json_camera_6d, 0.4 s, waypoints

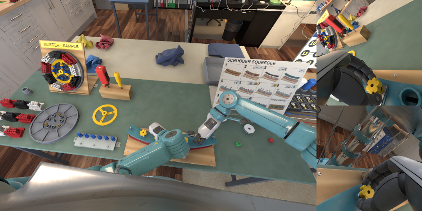R 201 156 611, -3 60 80, -78 49 -40, 26, tips 15 26 125, 24 67 126, 6 68 125. L -3 149 616, -2 55 83, 63 66 -42, 28, tips 15 -25 124, 24 -67 126, 7 -68 125. Base. Camera 682, 0 -58 -82
{"right": {"position": [0.201, 0.156, 0.611], "rotation": [0.631, 0.635, -0.446, -0.775, 0.492, -0.396], "gripper": 0.026, "thumb": [0.015, 0.026, 0.125], "index": [0.024, 0.067, 0.126], "middle": [0.006, 0.068, 0.125]}, "left": {"position": [-0.003, 0.149, 0.616], "rotation": [0.780, -0.514, 0.357, 0.625, 0.658, -0.419], "gripper": 0.028, "thumb": [0.015, -0.025, 0.124], "index": [0.024, -0.067, 0.126], "middle": [0.007, -0.068, 0.125]}, "base": [0.000, 0.000, 0.000]}

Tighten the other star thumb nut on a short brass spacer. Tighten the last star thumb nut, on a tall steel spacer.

{"right": {"position": [0.203, 0.158, 0.611], "rotation": [0.466, 0.723, -0.510, -0.884, 0.358, -0.301], "gripper": 0.006, "thumb": [0.017, 0.043, 0.119], "index": [0.022, 0.060, 0.123], "middle": [0.006, 0.058, 0.121]}, "left": {"position": [-0.004, 0.150, 0.616], "rotation": [0.888, -0.376, 0.264, 0.459, 0.747, -0.481], "gripper": 0.005, "thumb": [0.016, -0.042, 0.119], "index": [0.022, -0.057, 0.122], "middle": [0.006, -0.060, 0.122]}, "base": [0.000, 0.000, 0.000]}
